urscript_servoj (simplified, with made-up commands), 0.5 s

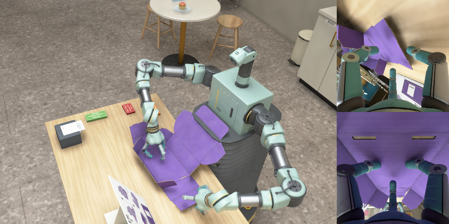R joints 101 30 -113 108 -96 60 86, 465 -47 817, 0 35 -94, -87 47 18, 60, tips 0 -37 139, 33 19 139, -32 19 140. L joints 84 68 -91 99 -78 77 90, 462 273 848, 1 -65 -76, 0 76 -65, 70, tips 0 43 146, 37 -22 145, -37 -22 146. Torso joints 254. Base. Camera 1046 906 2127, -41 -62 -67, -85 52 4
right: servoj([1.7571, 0.5281, -1.9643, 1.8804, -1.6683, 1.0496, 1.4923])
right: rq_move(148)
right: set_thumb([0.000, -0.037, 0.139])
right: set_index([0.033, 0.019, 0.139])
right: set_middle([-0.032, 0.019, 0.140])
left: servoj([1.4638, 1.1786, -1.5815, 1.7259, -1.3622, 1.3420, 1.5689])
left: rq_move(129)
left: set_thumb([0.000, 0.043, 0.146])
left: set_index([0.037, -0.022, 0.145])
left: set_middle([-0.037, -0.022, 0.146])
set_torso([0.254])
set_base([0.000, 0.000, 0.0000])

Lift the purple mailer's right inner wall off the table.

right: servoj([1.7389, 0.5312, -1.9699, 1.8845, -1.6817, 1.0307, 1.5064])
right: rq_move(127)
right: set_thumb([0.000, -0.040, 0.141])
right: set_index([0.045, 0.025, 0.143])
right: set_middle([-0.033, 0.019, 0.139])
left: servoj([1.4576, 1.1108, -1.5685, 1.8064, -1.3986, 1.2540, 1.7449])
left: rq_move(130)
left: set_middle([-0.037, -0.021, 0.146])
